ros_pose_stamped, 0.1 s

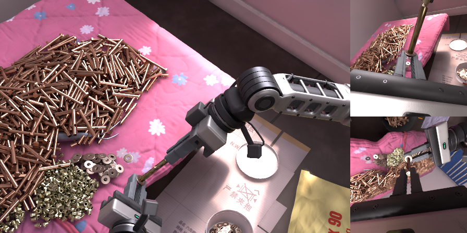R 492 -97 264, 33 63 -70, -47 76 46, 10. L 525 -29 188, 60 -71 -37, -74 -33 -59, 12. Camera 238 197 972, 37 -42 -83, -72 -69 3
right_pose: {position: {x: 0.4916, y: -0.0967, z: 0.2643}, orientation: {x: -0.180, y: 0.905, z: 0.300, w: 0.240}}
right_gripper: {position: 0.0096}
left_pose: {position: {x: 0.5252, y: -0.0286, z: 0.1876}, orientation: {x: 0.591, y: -0.578, z: 0.561, w: 0.050}}
left_gripper: {position: 0.0119}

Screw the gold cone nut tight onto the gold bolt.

right_pose: {position: {x: 0.4917, y: -0.0969, z: 0.2642}, orientation: {x: -0.163, y: 0.908, z: 0.305, w: 0.235}}
right_gripper: {position: 0.0000}
left_pose: {position: {x: 0.5252, y: -0.0285, z: 0.1878}, orientation: {x: 0.591, y: -0.578, z: 0.561, w: 0.051}}
left_gripper: {position: 0.0000}
